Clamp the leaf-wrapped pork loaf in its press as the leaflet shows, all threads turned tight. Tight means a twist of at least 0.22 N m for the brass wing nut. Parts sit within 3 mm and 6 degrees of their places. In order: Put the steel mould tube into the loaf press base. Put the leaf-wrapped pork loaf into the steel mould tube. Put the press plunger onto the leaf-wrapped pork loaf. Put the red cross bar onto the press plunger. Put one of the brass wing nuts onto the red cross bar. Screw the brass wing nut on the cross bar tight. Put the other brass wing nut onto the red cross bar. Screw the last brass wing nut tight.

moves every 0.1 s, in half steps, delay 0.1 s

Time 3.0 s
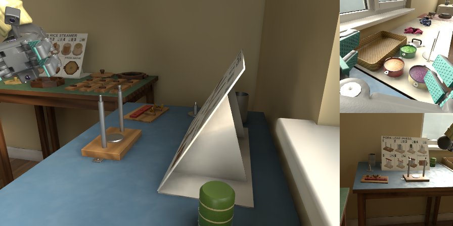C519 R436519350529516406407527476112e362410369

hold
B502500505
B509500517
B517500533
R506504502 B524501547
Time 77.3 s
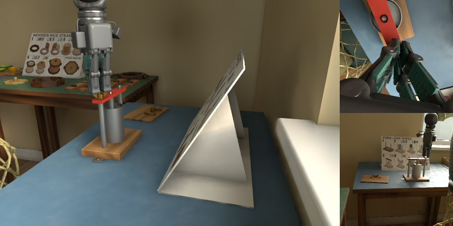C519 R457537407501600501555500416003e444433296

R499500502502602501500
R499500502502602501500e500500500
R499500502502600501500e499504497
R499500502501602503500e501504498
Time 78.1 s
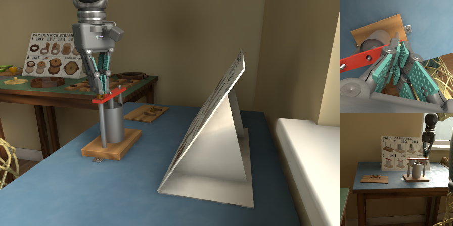C519 R457537407502600501418502442003e444433297

R499500502503602502500e499506494
R499500502503602502500
R499500502503600502500e497502493
R499500502504600500500e495508492
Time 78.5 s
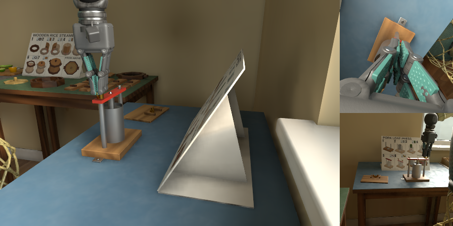C519 R457537407501600500401501516003e444432297

R499500502504602500500e496504495
R499500502503602499500e499506494
R499500502503602499500
R499500502503602499500e498500496
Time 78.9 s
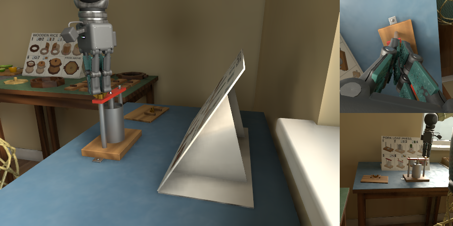C519 R457537407501600501440500580003e444433297

R499500502503600499500e498504496
R499500502502600501500e499504497
R499500502502602501500e499504497
R499500502502602501500
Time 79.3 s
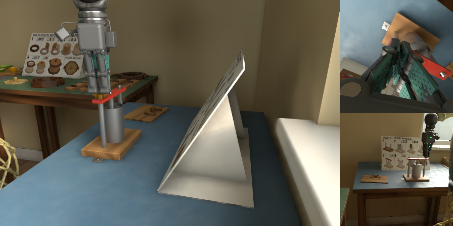C519 R457537407501600501512499599003e444433296

R499500502502602501500e499502497
R499500502502602501500
R499500502503602502500e498502499
R499500502503592502540e498506496
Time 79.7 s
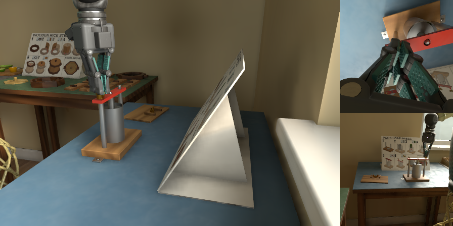C519 R457537407502600501578498562003e444432297

R499500502503556502540
R500500500502518501540
R500500500502502501524
hold
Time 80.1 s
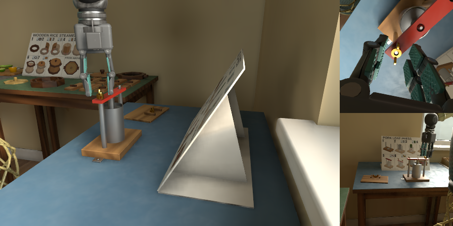C519 R457537407502600501597498523047e444433297

hold
hold
hold
R500498500498458499500e500500500
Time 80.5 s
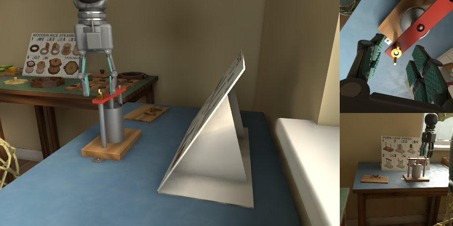C519 R457537407501600502597499523050e444433296

R500498500498414499500e500502500
R502500501498398499500
R502500501498400499500e502500501
R499500502498400499500
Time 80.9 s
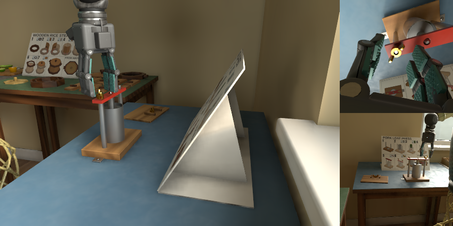C519 R457537407501600501567498575050e444433296

R497500501500398500500e499502497
R499498502500398500500e499504494
R500500500499398497500
R500500500499398497500e500502500
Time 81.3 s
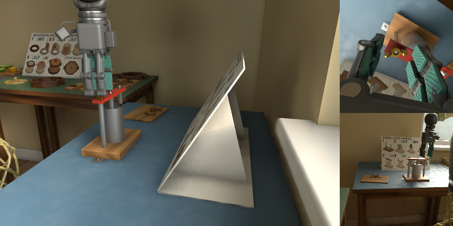C519 R457537407501600502496498600050e444433296

R499498502498400499500
R500500500498400499500e500502500
R500500500498398499500
R500500500498398499500e500502500
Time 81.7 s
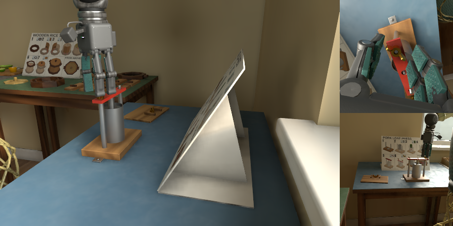C519 R457537407501600501428500569050e444433296

R502498501498398499500
R499500502500400500500e499502497
R499498502501400498500e499508497
R500500500499398497500
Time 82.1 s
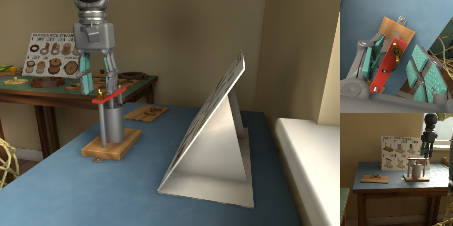C519 R457537408501600502400501499050e444433296

R500500500498398499500e501502498
R499500502498400499500
R500500500498400499500e500502500
R500498500499398497500
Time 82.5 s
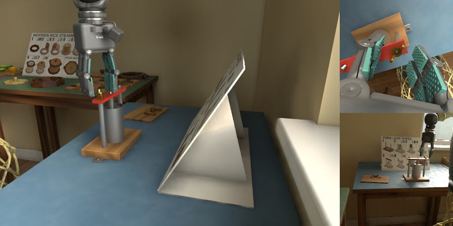C519 R457537408501600501429502430050e444433296

R500500500500398500500e498498499
R499498502498400499500e501504498
R499500502498398499500
R500500500498398499500e500498500
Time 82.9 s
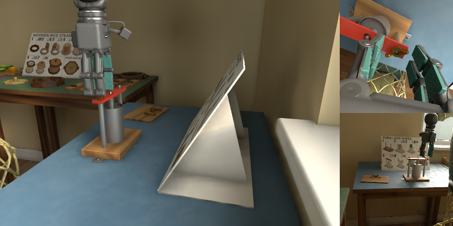C519 R457536408501600501498501400050e444433296

R500500500501398498500e497502498
R500498500501398498500e498506496
R500498500498400499500
R499500502498400499500e502502501
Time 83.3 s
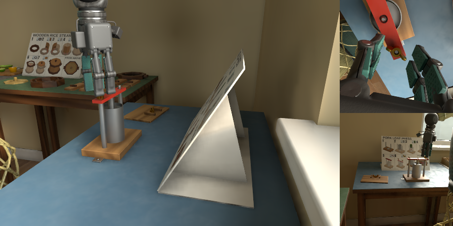C519 R457536407501600502568500427050e444433296

R501500503498408499460
R500500500500446500460
R500500500500482500460
hold
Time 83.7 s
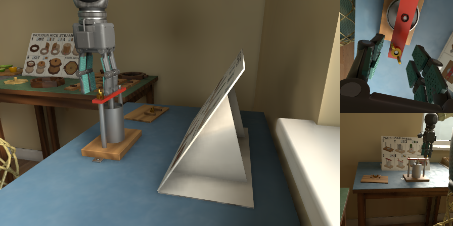C519 R457536407501600502596500471050e444433296

hold
hold
R500498500500500500466
hold
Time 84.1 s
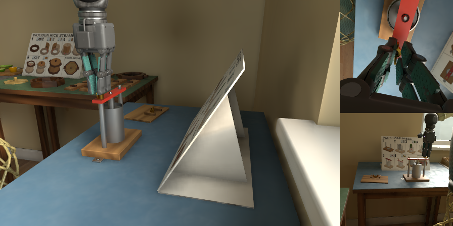C519 R457536407501600501596499472005e444432296

hold
hold
R500500500500510500500e499506497
R500500500500546500500e499506497
R499500502502582501500
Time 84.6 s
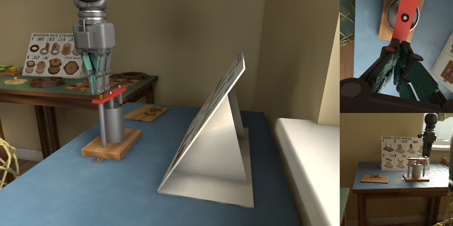C519 R457536407501600501595500469003e444433296

R499500502502598501500e500500500
R499500502502602501500e499504497
R499500502502602501500e499502497
R499500502502600501500e500502500
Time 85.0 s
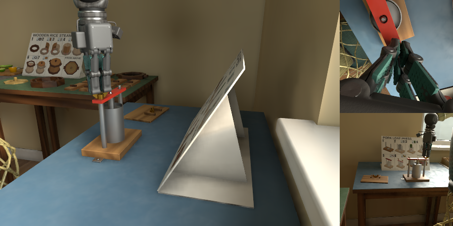C519 R457537407501600501554501416003e444433296

R499500502502600501500e500502500
R499500502502602501500e500500500
R499500502501602503500e500498500
R499500502501600503500e501504498
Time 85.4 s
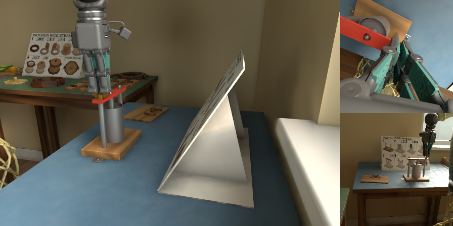C519 R457537407502600501480502402003e444433296

R499500502502600504500
R499500502503602502500e499504497
R499500502503602502500
R499500502503600502500e498502496
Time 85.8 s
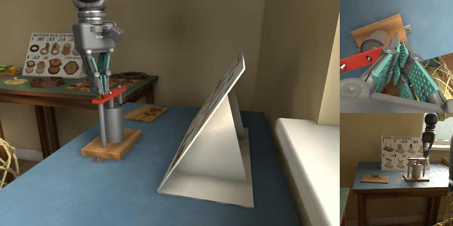C519 R457537407502600501418502443003e444433296

R499500502503600502500e498506496
R501500503503594502500
R501500503503560502500e498502496
R501500503503524499500
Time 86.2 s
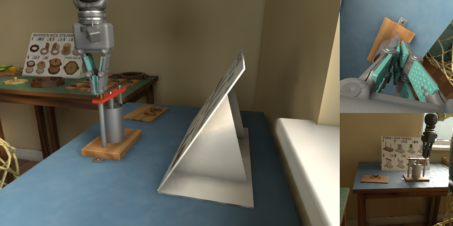C519 R457537407501600500401501513003e444432297

hold
hold
R501500503502512501500
R501500503502520501500
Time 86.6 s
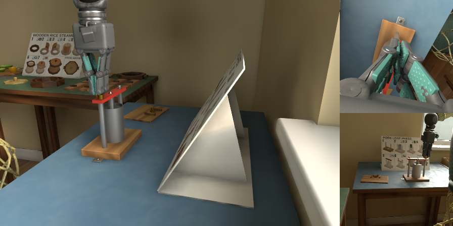C519 R457537407501600501402501522003e444432297

R501500503503518499500
hold
hold
R501500503503504499538
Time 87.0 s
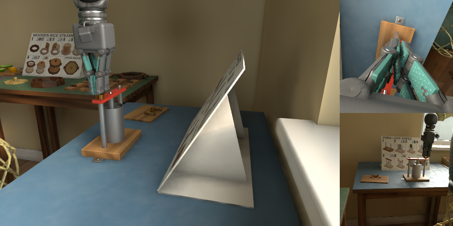C519 R457537407501600501404501529003e444432297

Re499510494
hold
hold
R500496500
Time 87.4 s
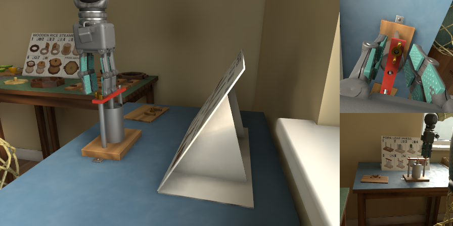C519 R457537408501600501405501531045e444433296

R500482504
R501470510
R509474534e515490529
R516486560e532496557
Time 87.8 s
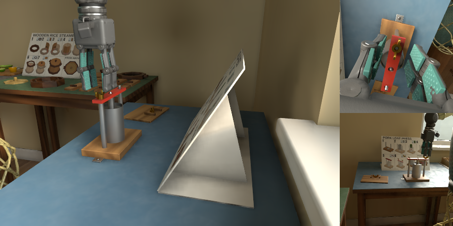C519 R457533408501600502405501531044e444431296

R523500586497498501500e548500584
R527506601500498500506e552506600
R528512608500498500500e551512602
R529516607500496500500e546516606
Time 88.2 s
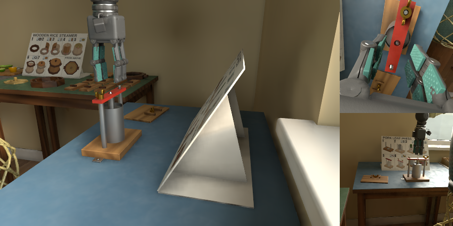C519 R462532426501600501405500530049e453431313

R527520606e541522603
R529522607501496498504e535524604
R529530602501496498500e530530601
R532540597501496498500e525534597
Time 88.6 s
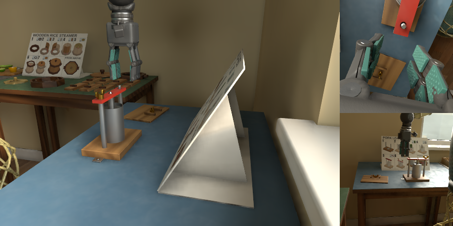C519 R468536449500600501404500528054e462435337

R536548592e521542592
R539556587501496498500e517550587
R540560585e513554587
R539562583501498498500e508556586
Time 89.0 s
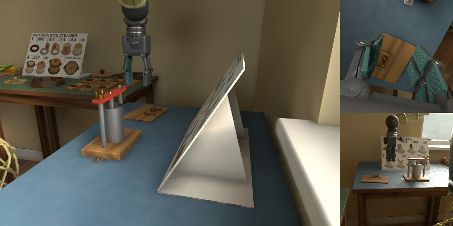C519 R475546470500600500403500525054e467444358

R535562578501498498500e504554579
R530560567e500552569
R523552546501498498500
R514538526
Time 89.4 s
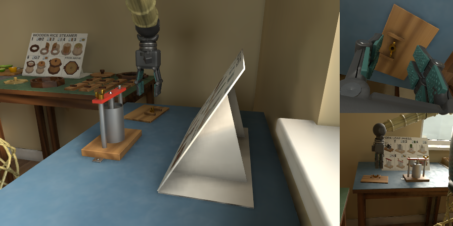C519 R483560487500600500403500524054e468456376

R508520510
hold
hold
hold
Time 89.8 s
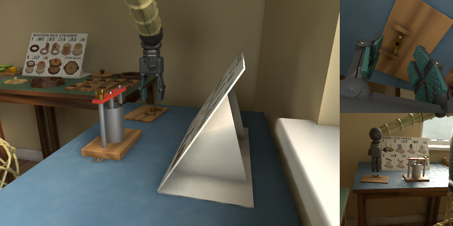C519 R485565490500600501403500523054e467460381

hold
R498512496501502498486
R496522495
R497530498e501520503
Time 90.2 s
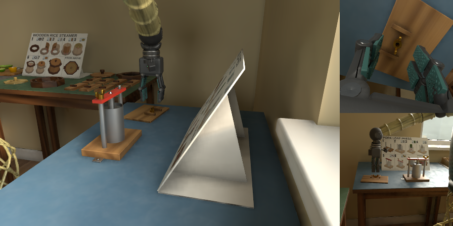C519 R484566490501600501403501524050e467460380

R500532500498500499500
R500530500
R499522502
R500512500
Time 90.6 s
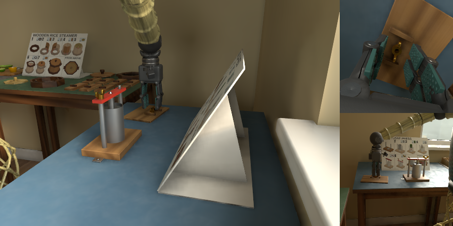C519 R484572490501600500403501524040e467464382

hold
hold
hold
R500500500500500500460
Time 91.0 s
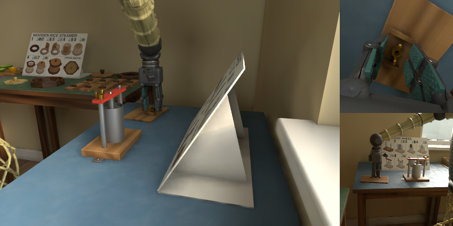C519 R484574490502600500403501524040e467465382

hold
hold
hold
hold
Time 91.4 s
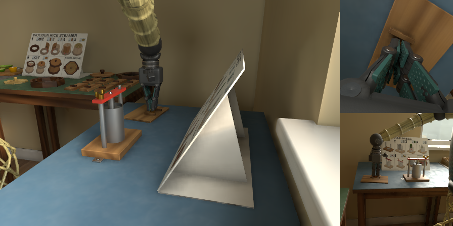C519 R484574490501600500403501524003e467465382

hold
R499496502e500504493
R498480499e501494491
R498462496e501478487
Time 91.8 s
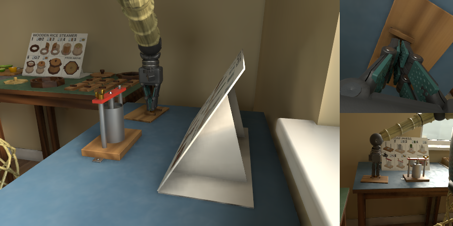C519 R484573490501600501403501524003e467465382

R494438487500498500500e502458475
R487424475500494500500e502446461
R482418458500490500500e501442443
R478420445499488502500e499442432
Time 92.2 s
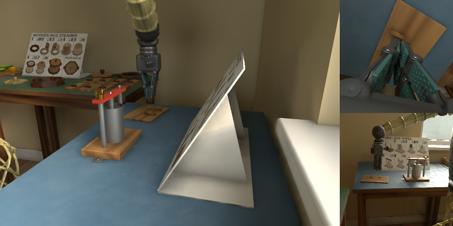C519 R482560486502600501402502521003e468457376

R475420439499486502500e496442433
R472426437499484502500e492446431
R469428434499486502500e490450424
R468432432499486502500e487454425
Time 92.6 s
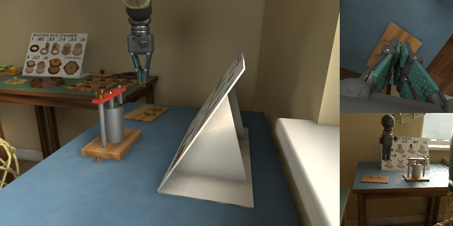C519 R477542472502600501401502510003e467444361

R463446424499486502500e483458420
R458460418498486503500e481468416
R460474419498488503500e480476420
R464484427499490502500e480482428
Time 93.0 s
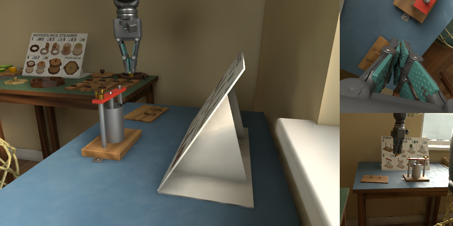C519 R469532456502600501400502500003e463435343

R474500445e486494448
R482510465499498502500
R491510485
hold
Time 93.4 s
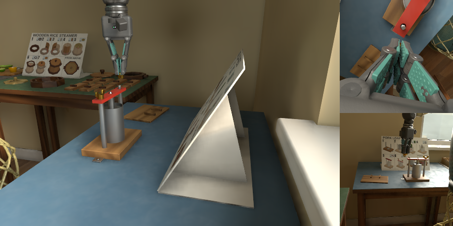C519 R464532445501600501400501496003e460433332

hold
hold
R500500488
R502502475
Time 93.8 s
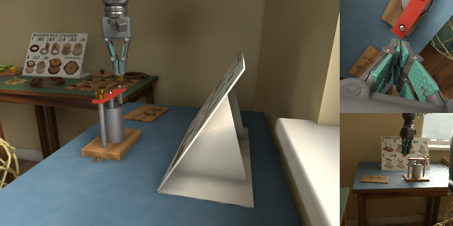C519 R464532445501600501400501497003e460433331

R503502466
R502504463e490506465
R501506472
R500508481
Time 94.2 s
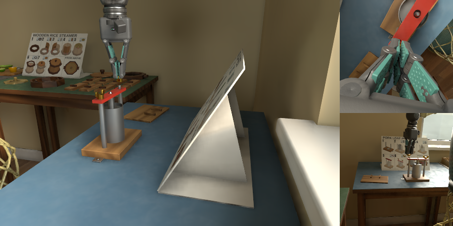C519 R464533437501600501400501497003e458433325

hold
hold
R500500500
hold
hold
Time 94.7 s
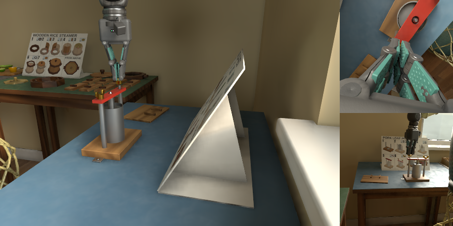C519 R464534436501600501400501497003e457433323

hold
R499502502499498502500
R499504502
R500506500
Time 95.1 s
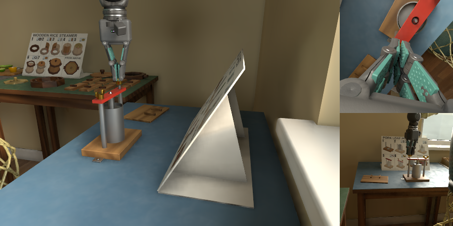C519 R464534436500600501400500496003e457434323

R500508500
R500508500
R500508500
hold
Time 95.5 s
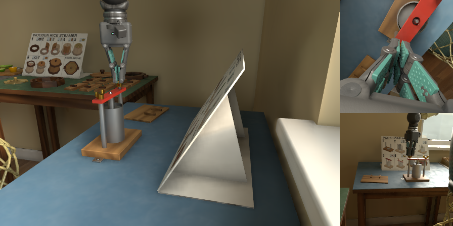C519 R464536435500600501400500496003e458434323

hold
hold
hold
R500502500500542500500e500502500
R500502500500584500500e500496504
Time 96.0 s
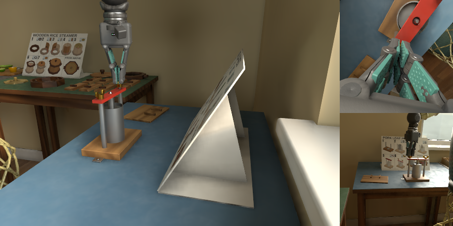C519 R464536436500600501400500500003e458435323

R500502500500598500500e500494504
R500502500500600500500e500494504
R500502500500600500500e500492504
R500502500500600500500e500492504
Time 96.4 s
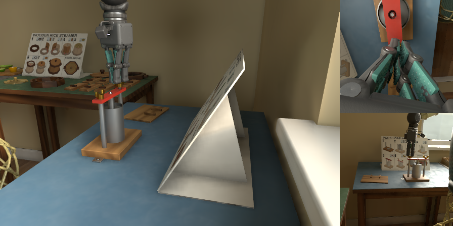C519 R464536436500600501426500567003e458433324

R500502500500602500500e500490504
R500502500500602500500e500490504
R500502500499604502500e500490504
R500502500500606500500e498488506
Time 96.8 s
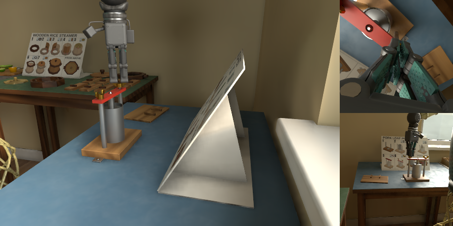C519 R464536436500600501493500600003e457431325

R500502500500604500500e498488506
R500502500500604500500e500490504
R500502500500604500500
R500502500500604500500e498486506
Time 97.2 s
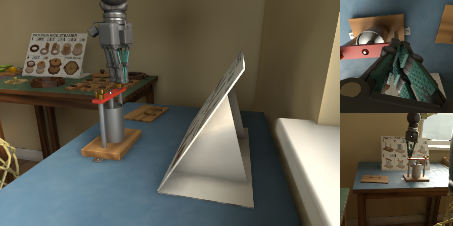C519 R464536436501600500566499575003e457429326

R500502500500596500500
R501498498502560501500
R500496500500522500500
hold
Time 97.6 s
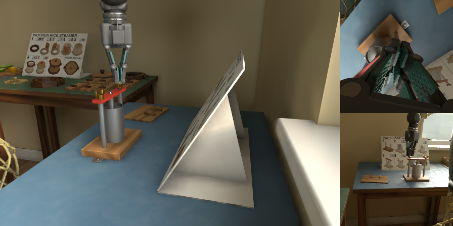C519 R464536436500600500596500529003e457425328

hold
R500498500500500500540e500506496
R500500500500500500540
R499500502500500500540
